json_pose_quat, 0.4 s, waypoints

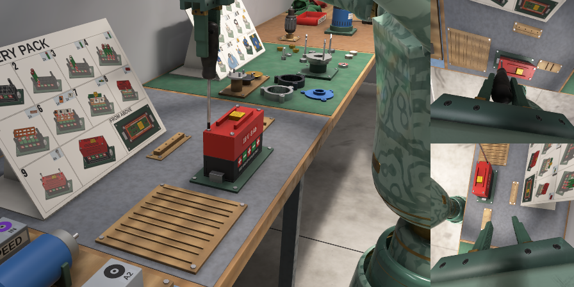R 532 -211 288, 0 42 -91, 100 0 0, 42. L 503 73 260, 0 -1 -100, -36 -93 1, 33. Base. Camera 426 915 467, 7 -90 -42, -100 -7 0
{"right": {"position": [0.532, -0.211, 0.288], "rotation": [0.154, -0.691, -0.690, -0.152], "gripper": 0.042}, "left": {"position": [0.503, 0.073, 0.260], "rotation": [0.005, 0.983, -0.181, 0.000], "gripper": 0.033}, "base": [0.000, 0.000, 0.000]}

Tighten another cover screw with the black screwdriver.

{"right": {"position": [0.533, -0.211, 0.287]}, "left": {"position": [0.503, 0.072, 0.255], "rotation": [0.007, 0.831, -0.557, -0.002], "gripper": 0.023}}
